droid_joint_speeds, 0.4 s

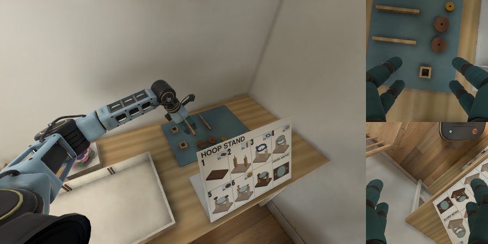R joints -32 83 61 131 -75 115 129, 308 -360 370, 0 0 -100, 0 100 0, 112, tips 19 -66 131, 19 66 131, -19 66 131, -19 -66 131. L joints 54 44 -56 92 -115 72 -91, 579 177 182, 33 -27 -91, -64 -77 -1, 65, tips 19 41 131, 19 -40 131, -19 -41 131, -19 41 131. Torso joints 780. Base. Head 20 46. Camera 129 27 681, 65 24 -72, 34 -94 0

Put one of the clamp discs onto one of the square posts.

[0.00, 0.00, 0.00, 0.00, 0.00, 0.00, 0.00, 0.00, 0.000, 0.000, 0.000, 0.000, 0.000, 0.000, 0.000, 0.000, 0.000, 0.000, 0.000, 0.000, -0.05, -0.24, -0.12, -0.23, -0.19, -0.15, 0.08, 0.41, 0.000, 0.000, 0.000, 0.000, 0.000, 0.000, 0.000, 0.000, 0.000, 0.000, 0.000, 0.000, 0.000, 0.000, 0.000, 0.000, 0.00, 0.00]
